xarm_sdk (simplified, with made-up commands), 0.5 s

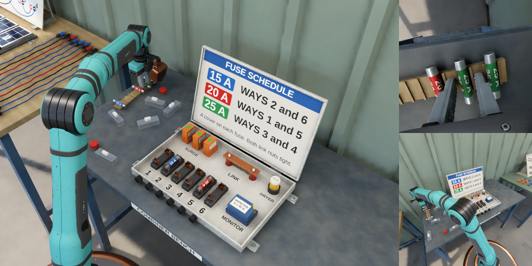R 844 100 20, 0 0 -100, 96 -27 0, 26. Camera -330 -598 1032, 67 26 -70, 35 -94 -1
arm.set_servo_cartesian([843.7, 99.6, 19.7, 179.9, 0.0, 74.5])
arm.set_gripper_position(204)

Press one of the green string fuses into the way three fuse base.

arm.set_servo_cartesian([842.9, 99.5, 30.5, 180.0, 0.0, 74.7])
arm.set_gripper_position(3)
